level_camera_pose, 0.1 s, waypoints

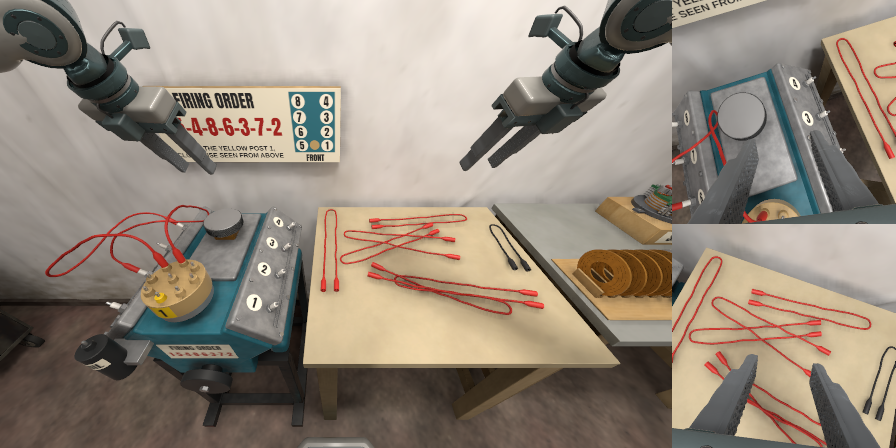R 298 204 440, -9 88 46, 98 0 21, 56. L -297 219 450, 11 88 46, 98 -2 -18, 56. Base. Head 0 40. Camera 574, 0 65 76, 100 0 0
R575551360491588546598500521056 L426555362511588546598498482056 B500500500 E500500

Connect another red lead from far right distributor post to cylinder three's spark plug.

R575551360490588546598500520056 L426555363510588546598498482056 B500499500 E502497
